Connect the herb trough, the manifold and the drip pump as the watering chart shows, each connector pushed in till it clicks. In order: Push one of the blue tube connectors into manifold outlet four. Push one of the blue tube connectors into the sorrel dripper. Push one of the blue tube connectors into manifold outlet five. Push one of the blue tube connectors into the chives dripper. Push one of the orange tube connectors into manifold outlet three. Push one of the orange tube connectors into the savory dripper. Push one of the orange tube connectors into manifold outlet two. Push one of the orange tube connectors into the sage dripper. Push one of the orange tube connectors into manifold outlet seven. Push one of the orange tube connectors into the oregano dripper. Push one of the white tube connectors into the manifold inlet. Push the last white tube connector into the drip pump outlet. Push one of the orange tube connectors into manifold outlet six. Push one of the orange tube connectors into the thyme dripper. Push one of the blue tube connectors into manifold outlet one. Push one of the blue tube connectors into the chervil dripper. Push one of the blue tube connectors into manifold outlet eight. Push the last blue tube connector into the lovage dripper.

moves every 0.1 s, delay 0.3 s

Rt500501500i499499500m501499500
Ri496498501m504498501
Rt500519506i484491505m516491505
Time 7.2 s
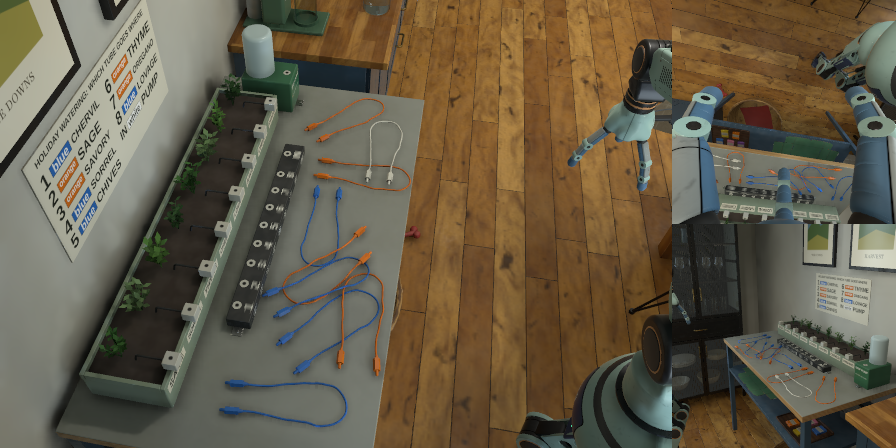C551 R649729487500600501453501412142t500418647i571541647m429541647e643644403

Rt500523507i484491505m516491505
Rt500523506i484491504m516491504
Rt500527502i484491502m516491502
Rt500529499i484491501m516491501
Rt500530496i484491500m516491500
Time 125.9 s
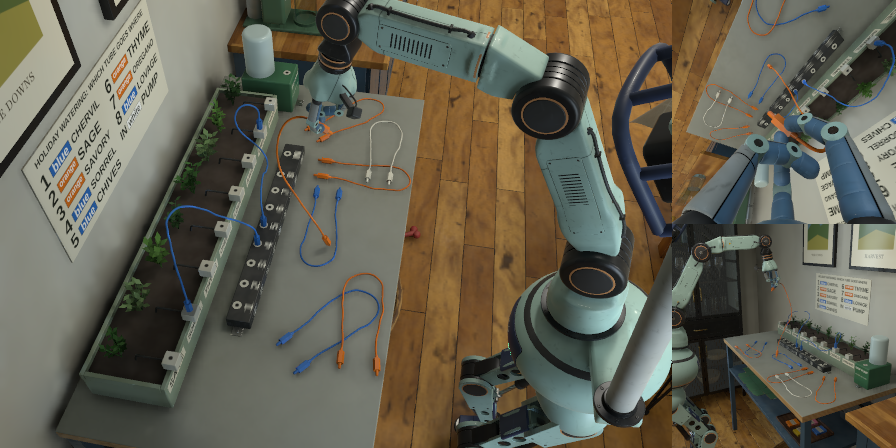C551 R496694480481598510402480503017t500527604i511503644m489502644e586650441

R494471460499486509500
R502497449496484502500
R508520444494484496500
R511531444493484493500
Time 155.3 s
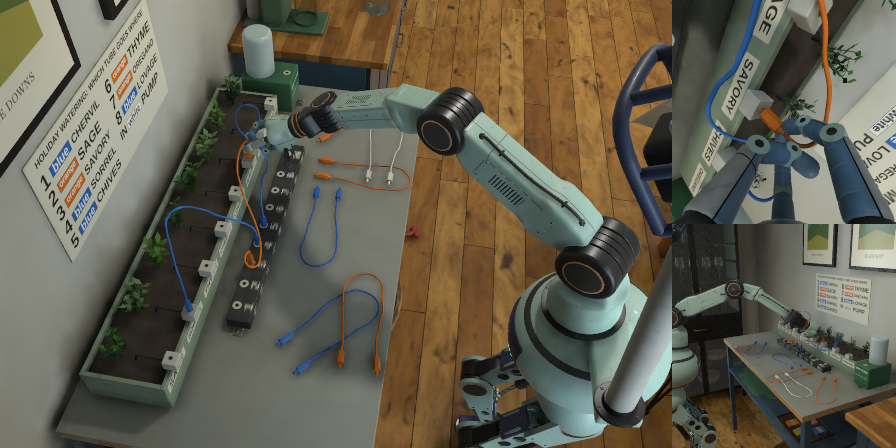C551 R448769539418555513445417507013t500527605i508502642m492502643e558697480

R500519500t500500499
R499518500
R500516499t500500501
R500513499t500500502
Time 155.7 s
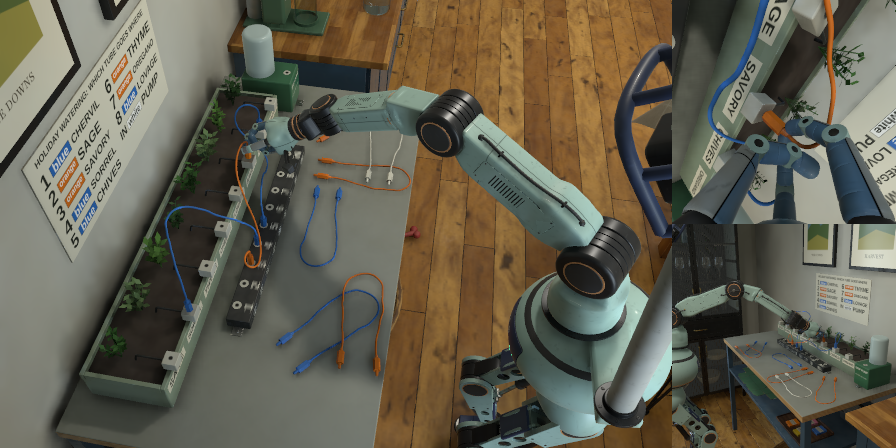C551 R448772539417555513446416507015t500527604i508506643m493506643e558698480

R499505500t500500501
R499497500
R499496500
Rt500499498
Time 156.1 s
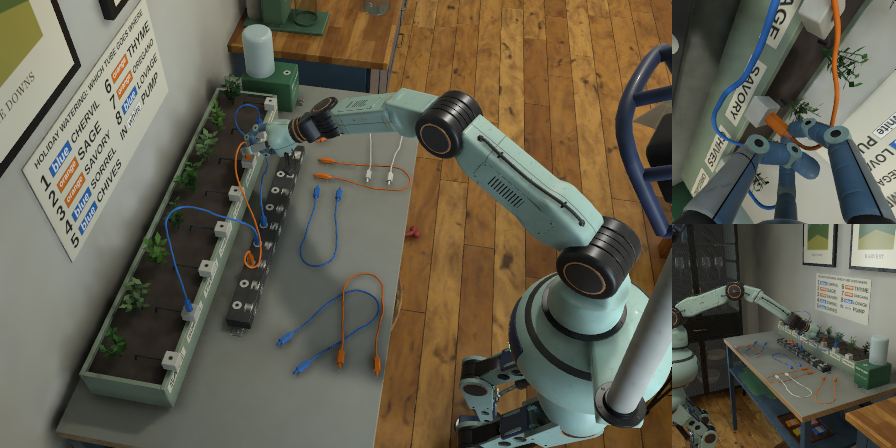C551 R448773539417554513446416507018t500527605i507510643m492510644e558699480

Ri487496492m514496492
Ri486497492
Rt500499503i505503500m496503500
Ri506504499m494504499
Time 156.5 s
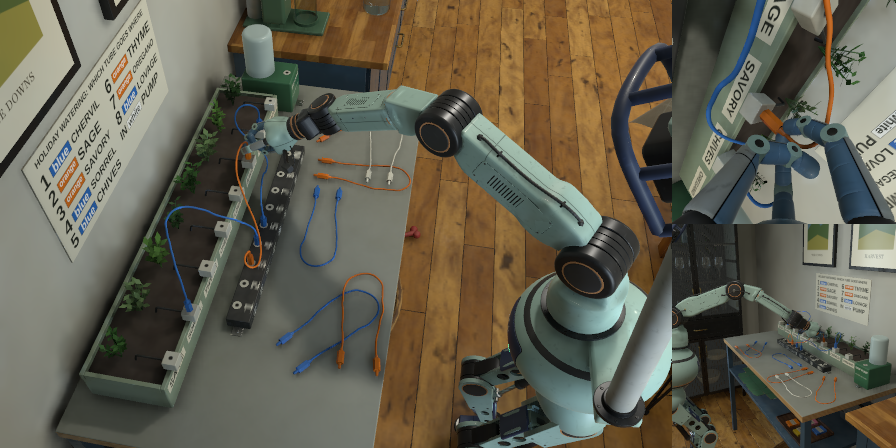C551 R448771539418555513445417507013t500527605i507503642m492503643e558698480

Rt500500503i507503499m493503499
Rt500500503i507503499m493503499
Ri509505502m491505502
Rt500500498i512508504m489508503
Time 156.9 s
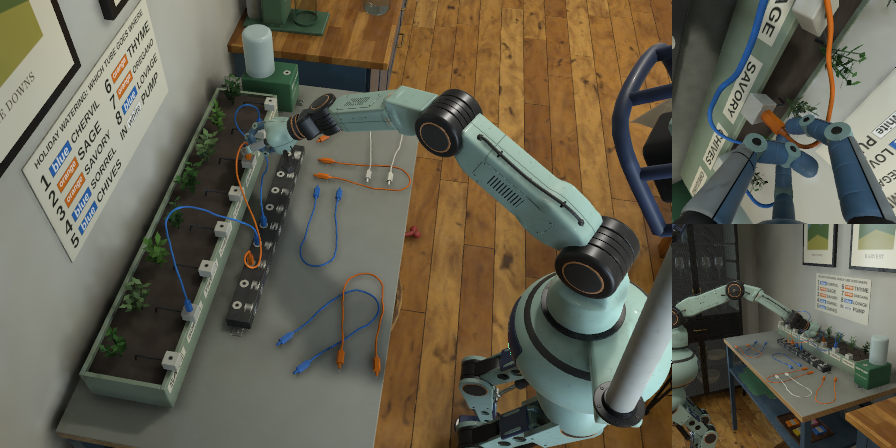C551 R448771539418556512445417507018t500526606i511505641m489506642e558698480

Ri513509505m487509504
Ri513509504m487509504
Ri512508502m487508502
Rt500500501i511507501m489507501
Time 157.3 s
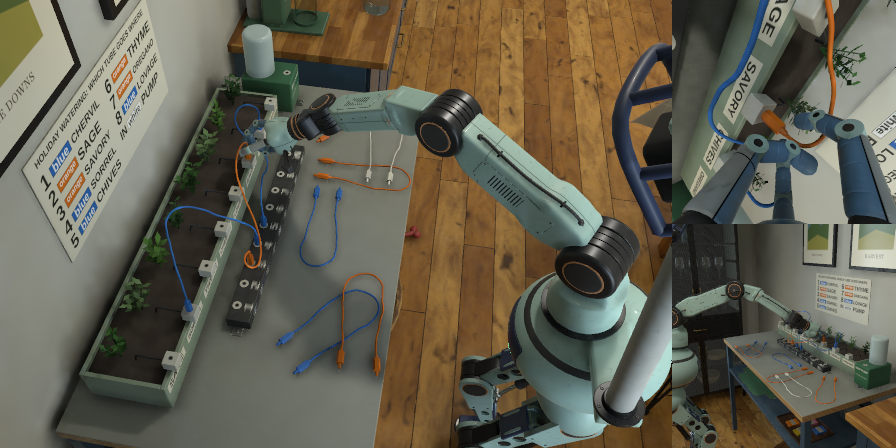C551 R448771539418556512445417507034t500526607i522511644m478512644e558698480

Ri509505500
Rt500500502
hold
Rt500500502
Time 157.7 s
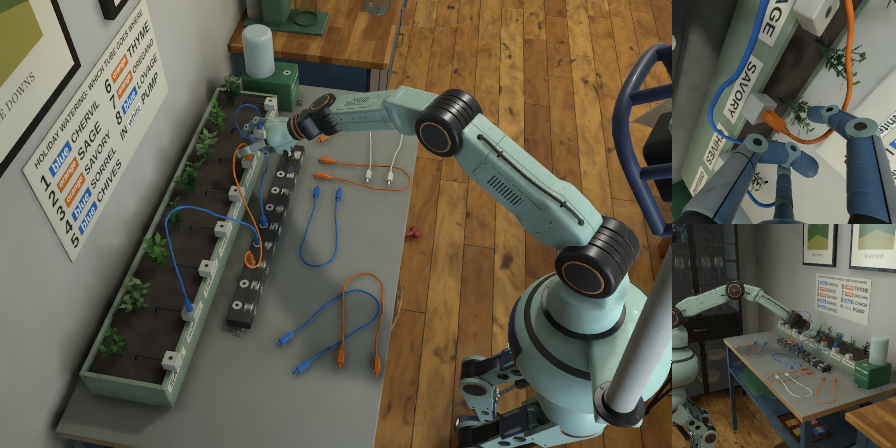C551 R448771539418556512445417507056t500526606i535520647m464521647e558698480

R502499499t500500502i501501500
R509493498t500500502
R517485495499501499500
R526480483495504496500
R533481469490507492500
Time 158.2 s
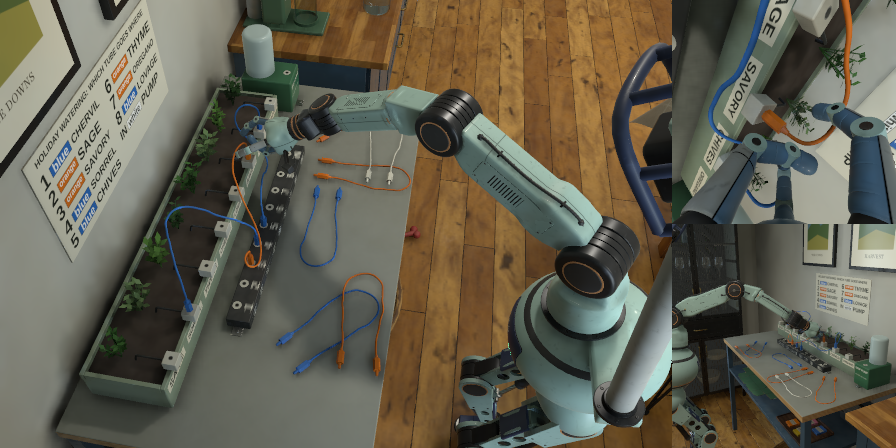C551 R448771539418556512445417507060t500526608i538522646m461522647e558698480

R530486461488509489500
R524492461488509488500
R521496464488509489500
R520497466488509489500
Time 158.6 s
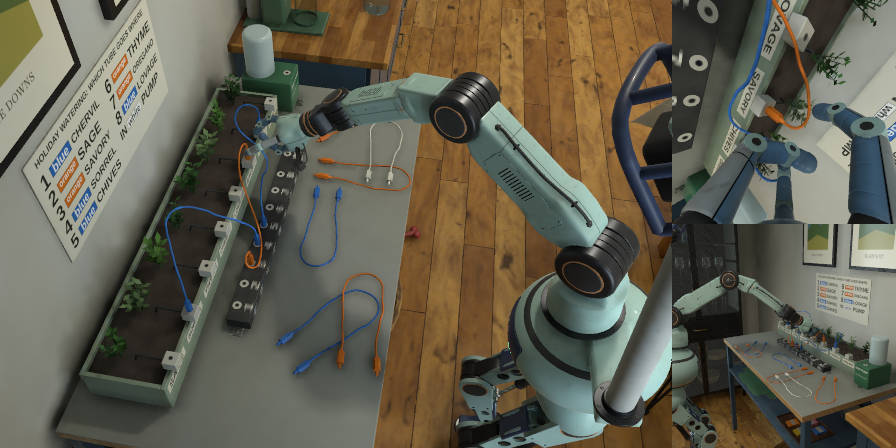C551 R459764532422561513441421517061t500526610i539522646m461523647e564682474

R519497466488508489500
R519497465488508489500
R520497463487509489500
R521496461486510488500
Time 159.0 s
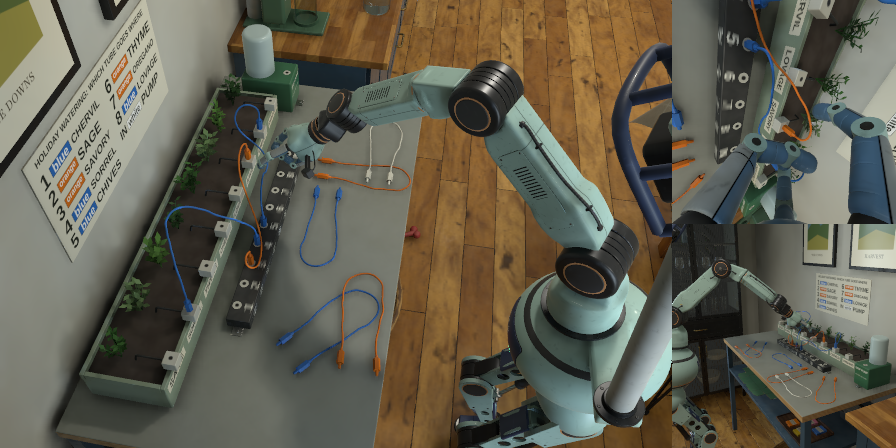C551 R469762516434574511434435538061t500526609i539522646m461523647e569670464

R523496457485511487500
R526496452484512485500
R528499450483512484500
R529503449482513484500
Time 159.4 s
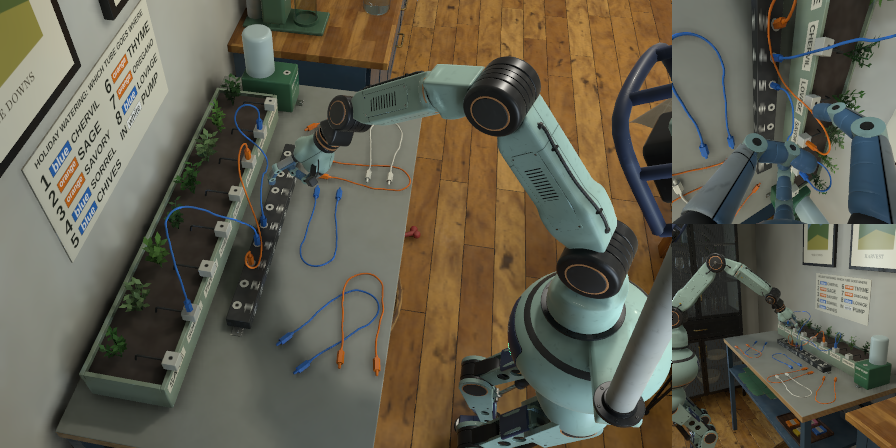C551 R478760500447585504432454557061t500526610i539522646m461523647e573663456

R528509451483513485500
R527514452483512485500
R527518452483512485500
R527521452483512485500
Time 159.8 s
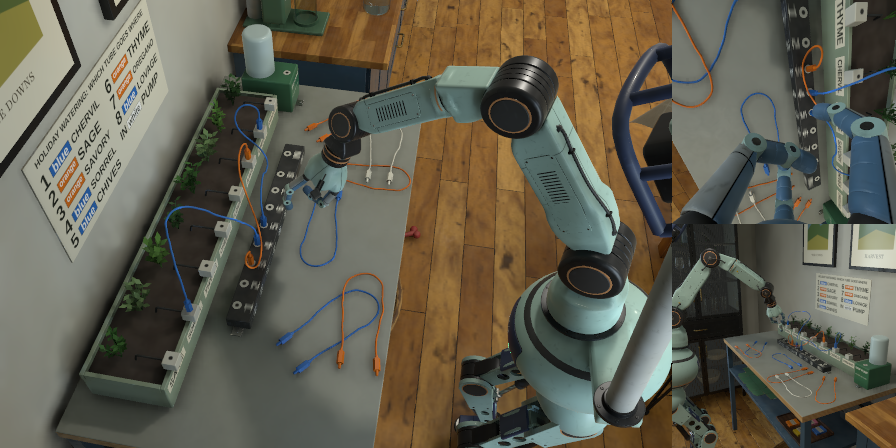C551 R491760479465593490438485577061t500526609i539522646m461523647e577657449

R527522452483512485500
R527523452483512485500
R527523453483512486500
R527523453483512486500
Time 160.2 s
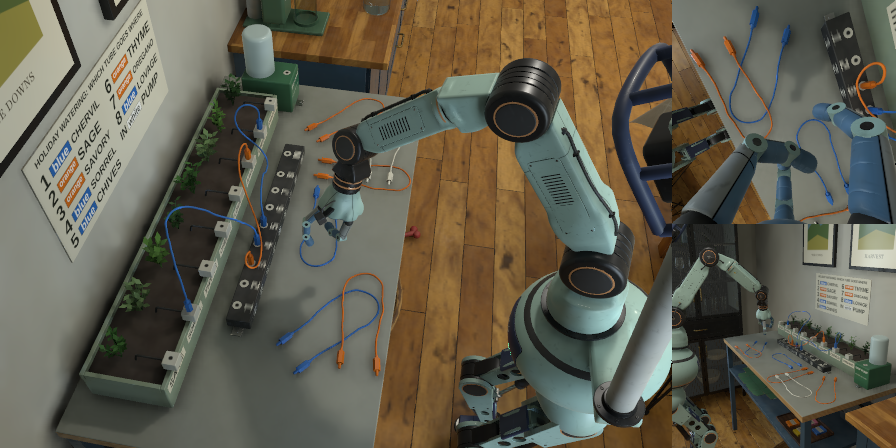C551 R503768457482594473454516587061t500526609i539522646m461523647e577656446

R528523453483512486500
R526525455484512486500
R523532459486511488500
R519537465489508491500
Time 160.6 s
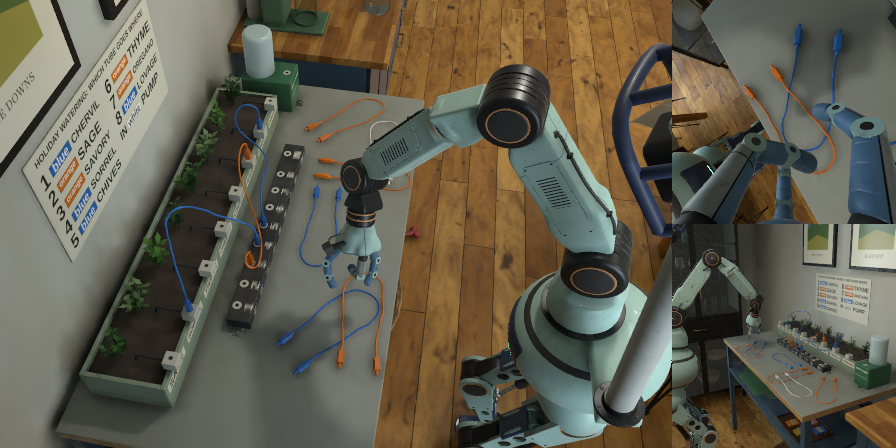C551 R515777436494588452476545586061t500526609i539522646m461523647e573659444

R511532478494505495500
R504523491498502498500
R501512498
R500504500
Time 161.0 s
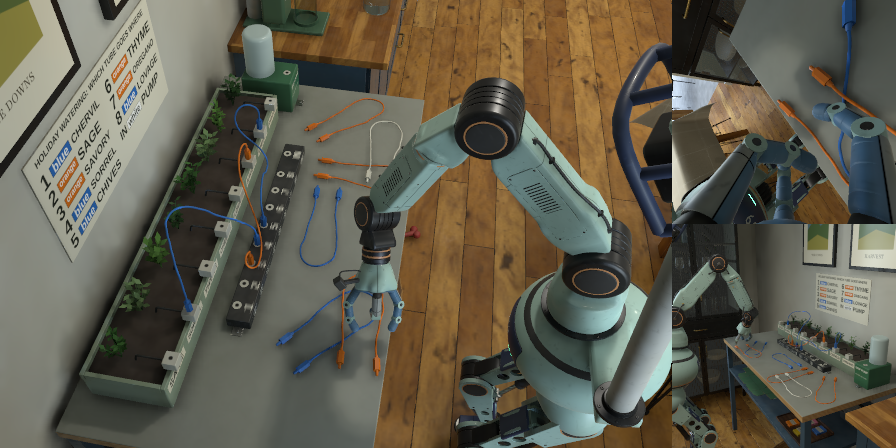C551 R525790418500577436499564577061t500526609i539522646m461523647e564666445

hold
hold
Ri490495500m509494500
Ri493496502m507496502
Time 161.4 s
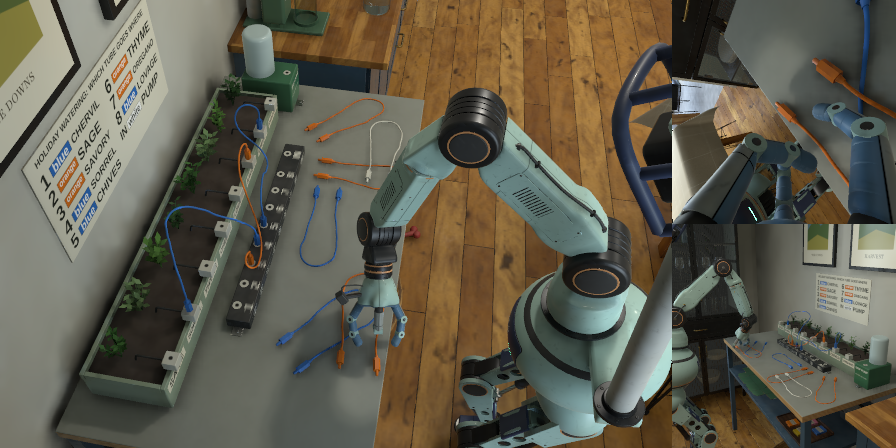C551 R526797416500576434501566576061t500526610i539522646m461523647e560670445

Ri493496502m507496502
Ri493496501m508496501
Ri491495500m509494500
Ri490494500m510494499
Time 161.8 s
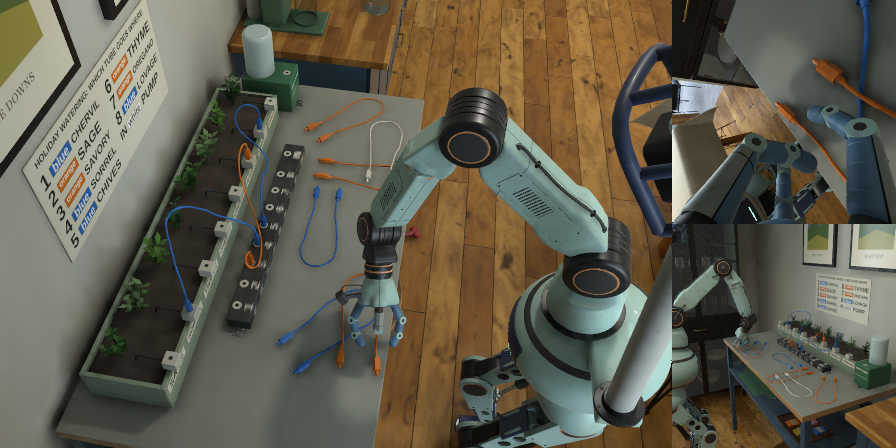C551 R526797416500576435501565576052t500526609i533519647m467519648e560670445

Ri490494499m510494499
Ri490494499m510495499
Rm507496499
hold
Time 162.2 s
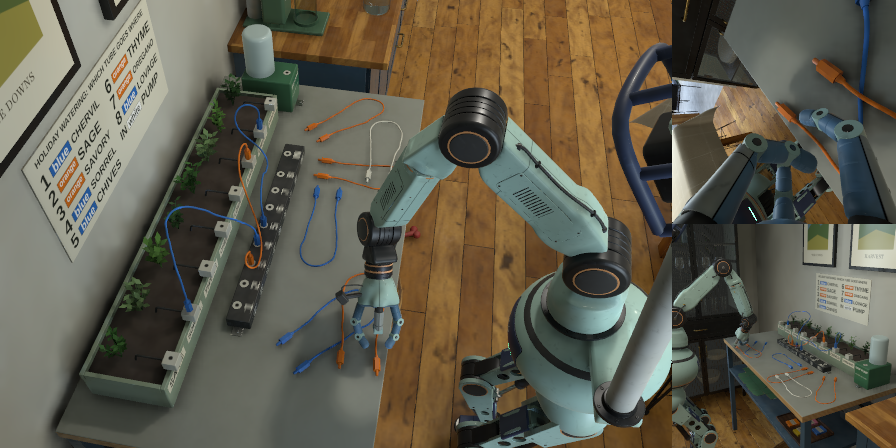C551 R526797416500576435501565576037t500526609i523514648m477513648e560670445

hold
hold
R500501498
R500502496
R500502494499500500500
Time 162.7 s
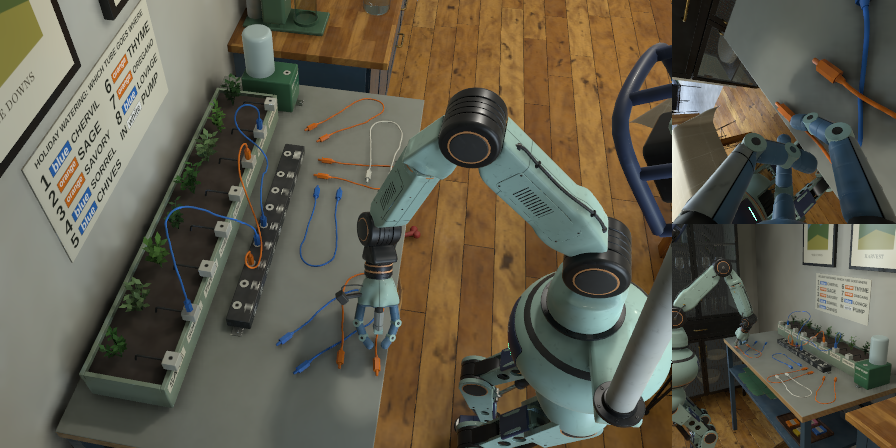C551 R526797416500576435501565576025t500526609i515509647m485509647e560670445

R500502494
R500502495
R499502495
R499502495500501500500
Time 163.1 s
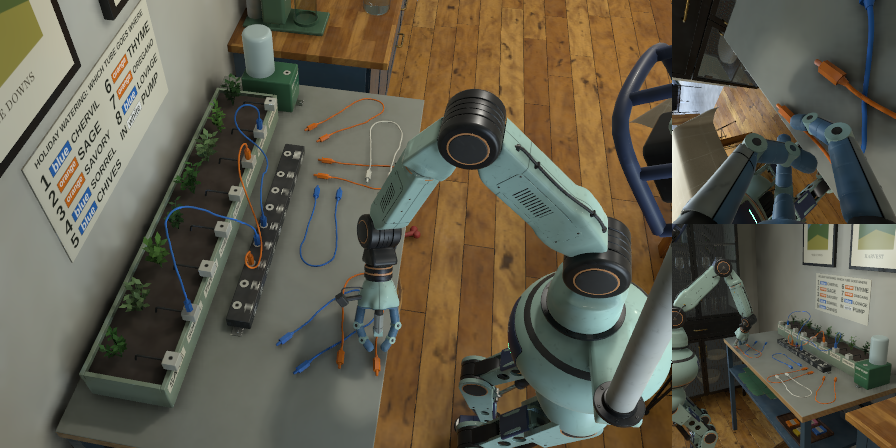C551 R526797414500575434501566575024t500526609i515509647m485509647e559671445

R500502495
R501502494
R500502494
R499501495
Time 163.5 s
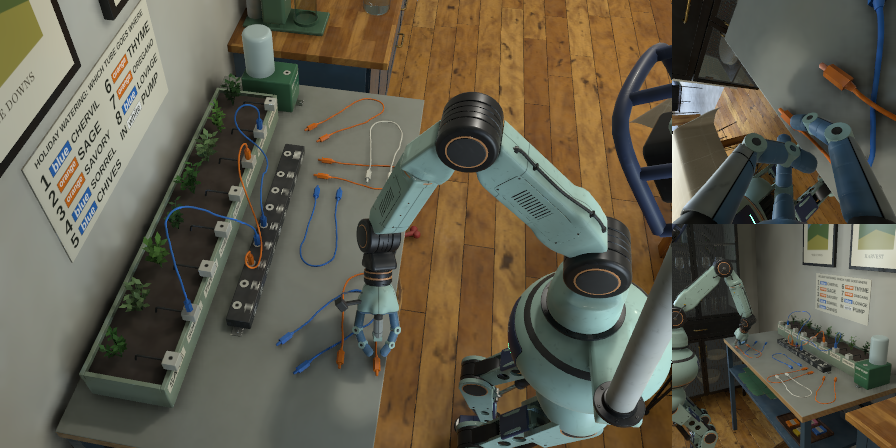C551 R526798412499575434502566575024t500526610i515509647m485509647e558671444

R499502496
R500503498
R500503500
R500503500
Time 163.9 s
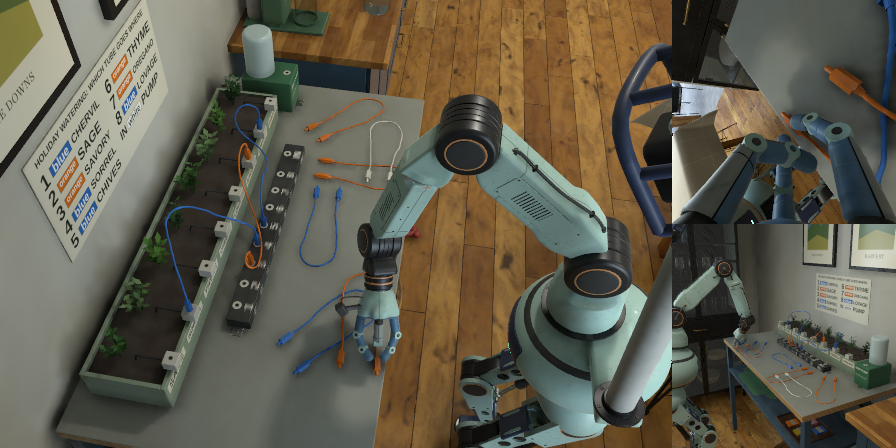C551 R526799409499575434502566575024t500526609i515509647m485509647e558672442

R500503500
R500503500
R500504500
R500504500
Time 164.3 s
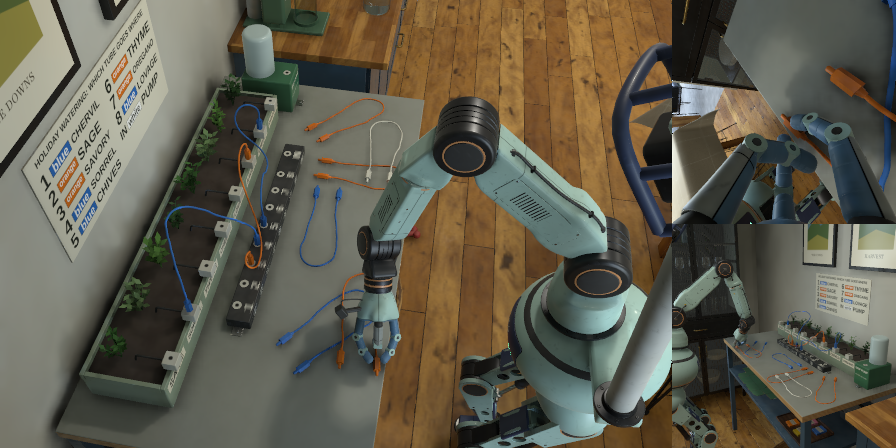C551 R526800409499575434502566575024t500526610i515509647m485509647e557673442

R500503500
R500503500
R500503500
R500504500
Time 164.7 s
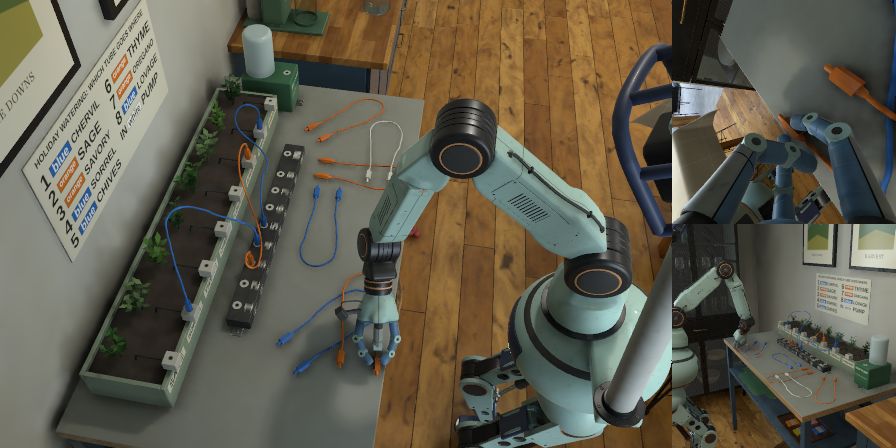C551 R526802409499575434502566575024t500526609i515509647m485509647e556674443

R500504500
R500503500
R500503500i500500499m500501499
R500504500i500502499
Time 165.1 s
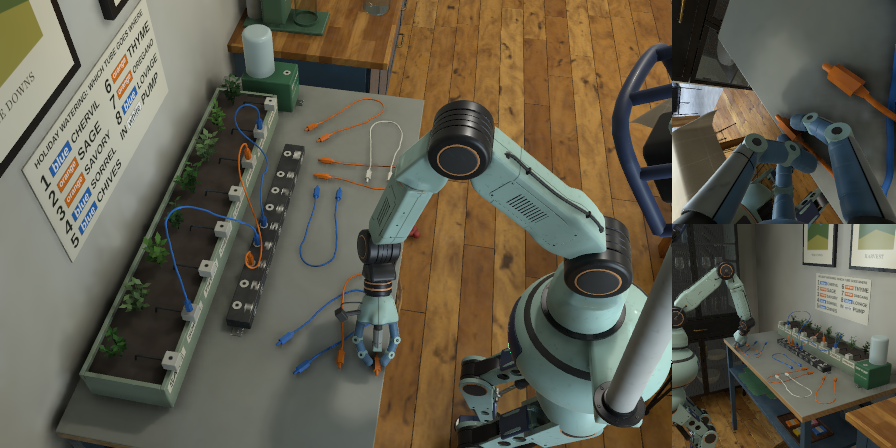C551 R526803409499575434502566575024t500526609i515509647m485508647e555675443

R500499500i501503500m501503500
Ri501506501m501505501
Ri501506502m501506502
Ri500503501
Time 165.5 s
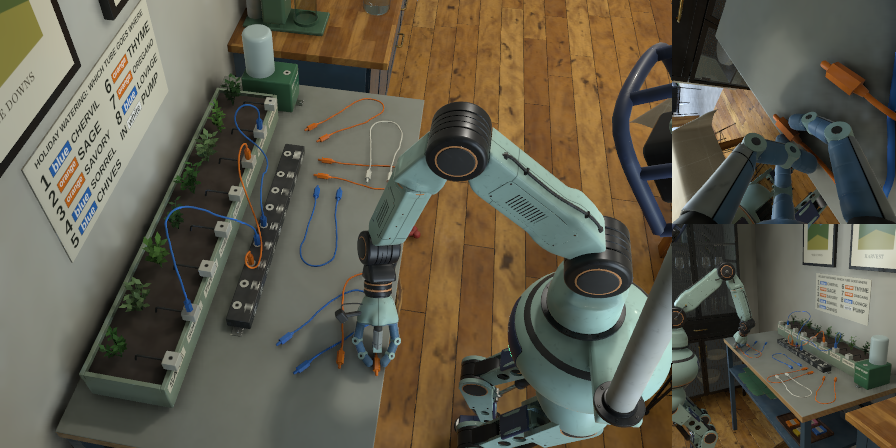C551 R526804409499575434502566575023t500526609i515506646m485507646e554676443

Rm500503502
Ri499501501m500502501
Rt500501497i489494497m511493496
Ri488493494m513491492
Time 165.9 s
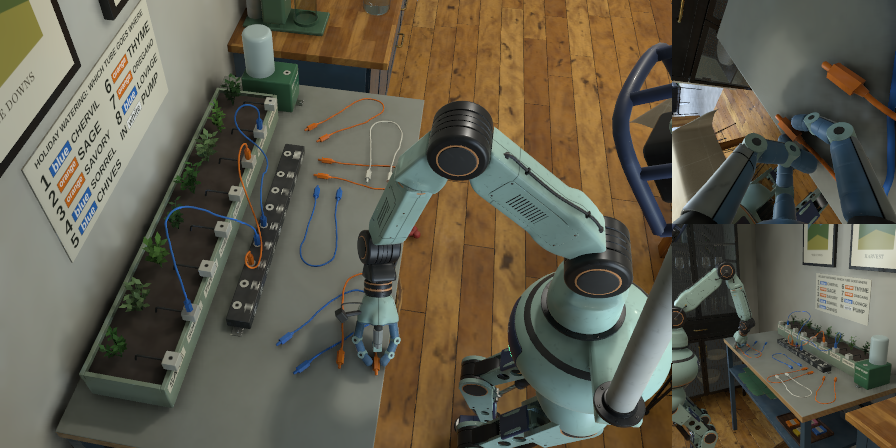C551 R526803409499575434502566575025t500526609i516510647m486510647e555675443

Rt500501497i489494494
Ri491498495m510497494
Ri491501497m508501497
Ri493502498m507502498
hold
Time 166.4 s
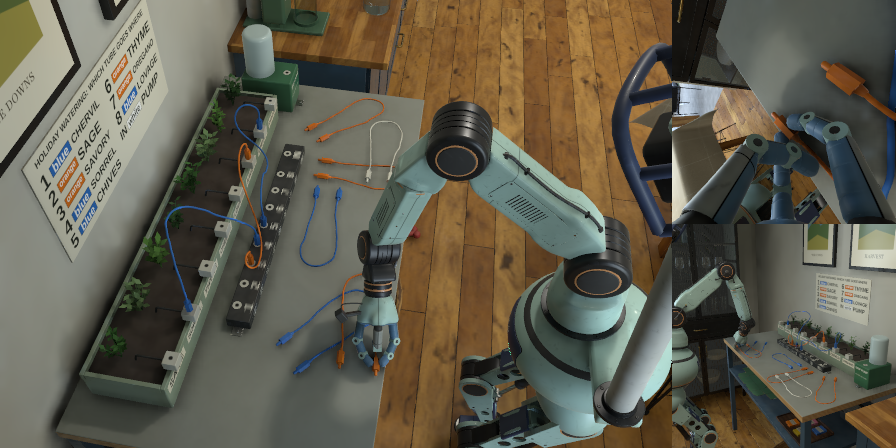C551 R526804409499575434502566575018t500527606i512504645m490503644e555675443

hold
hold
hold
Rt500499498i486494492m514494492
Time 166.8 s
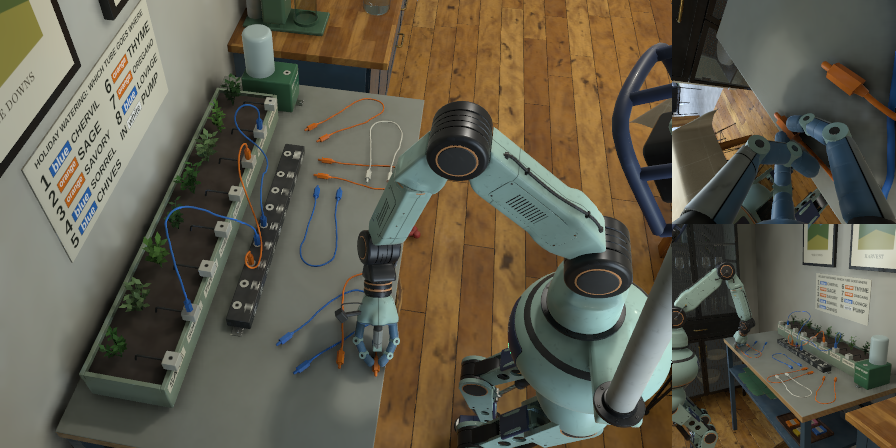C551 R526804409499575434502566575018t500527606i512505645m489504645e555675443

hold
Rt500500499
Rt500500501i487497494m514498493
Ri487499494m514500493
hold
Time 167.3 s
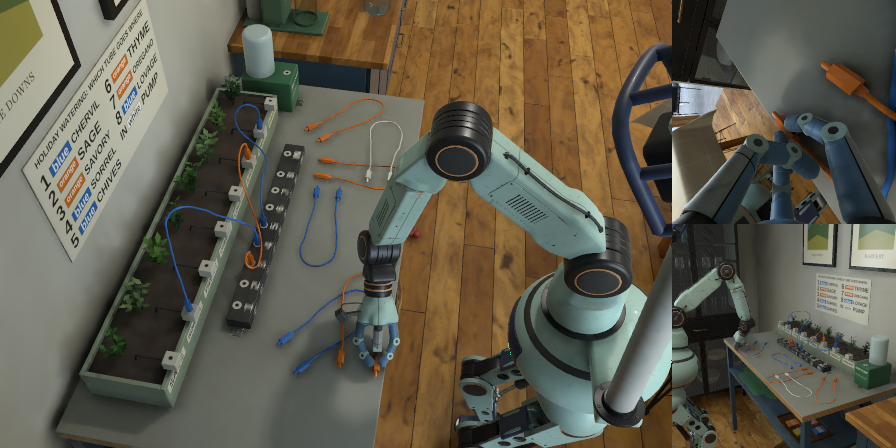C551 R526804409499575434502566575016t500527604i511502644m489501644e555675443

Rt500500498
hold
hold
R500487500500500502500t500500499
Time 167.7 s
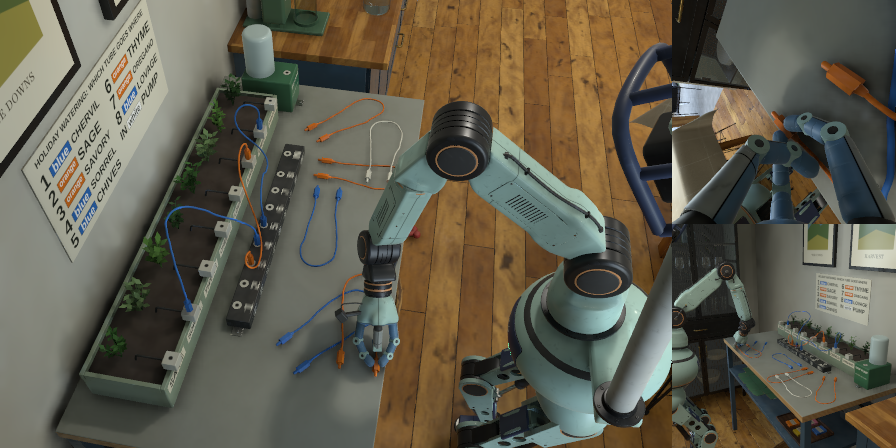C551 R526804409499575434502566575016t500527604i511502644m489501644e555675443

R500472501501500505500
R500455505502501509500
R499442511503502512500t500500501
R498437516504503515500t500500502
R498437518505503517500t500500502
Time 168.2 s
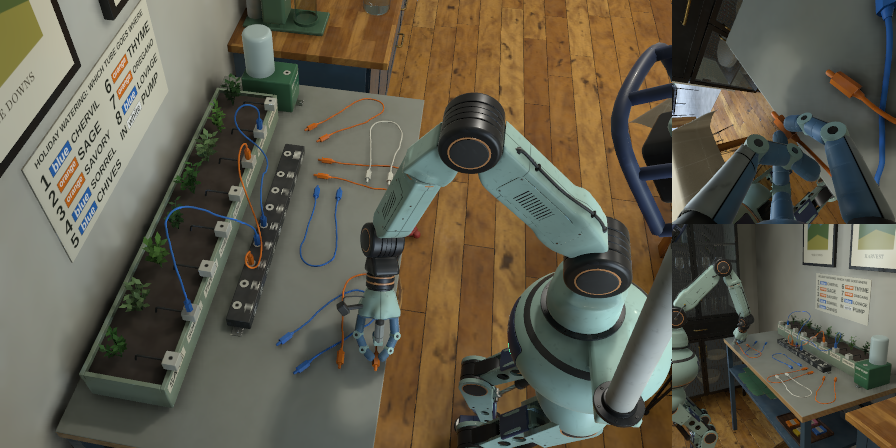C551 R525795409495576435498565576017t500527602i511502644m489501644e559670442

R497437519506503518500
R497437520506503518500
R497438519507503518500
R496437520508503519500
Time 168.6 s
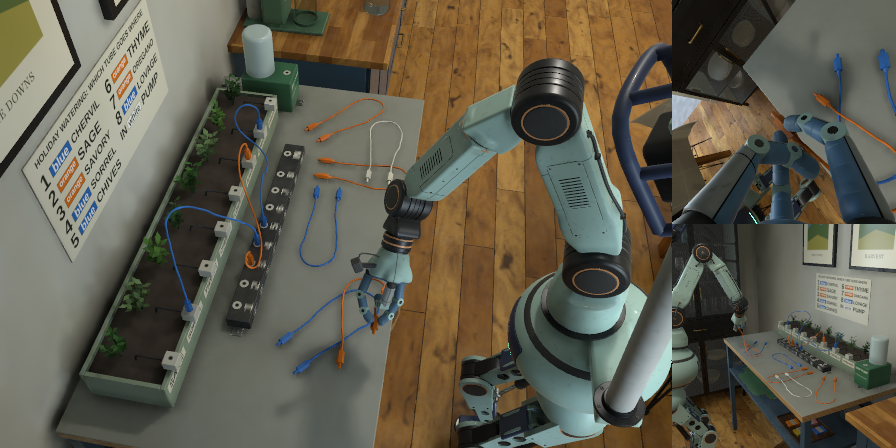C551 R524768417473576441487558581016t500527605i511502644m489501644e584651438

R497438520509503519500
R496437520509504519500
R496438519510504519500
R496437520511503519500
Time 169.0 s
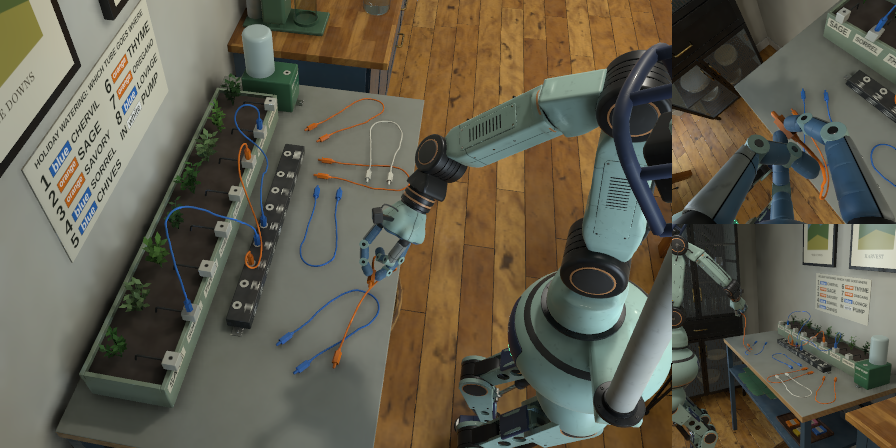C551 R522740426450572452477543587017t500527605i511502644m489501644e612641430

R496438520511503518500
R496439520511503517500
R496439520511504516500
R496438519511504516500
